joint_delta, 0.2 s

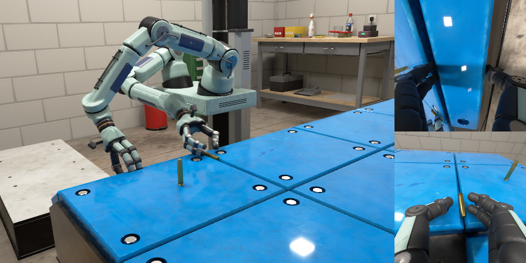R joints -13 110 62 82 30 -27 -24, 402 539 78, 11 92 -38, 99 -12 0, 32, tips 0 -27 177, 15 26 178, -15 28 178. L joints 1 65 -11 75 -79 71 108, 665 432 12, -10 62 -78, -1 -78 -62, 104, tips 0 64 176, 15 -64 178, -15 -61 178. Torso joints 300. Camera 1140 1493 483, -57 -78 -28, -80 60 -3

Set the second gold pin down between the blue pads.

R498479484513492500534521t500489500i500511500m500516500 L502498500501499498500501t500500500i500499500m500500501
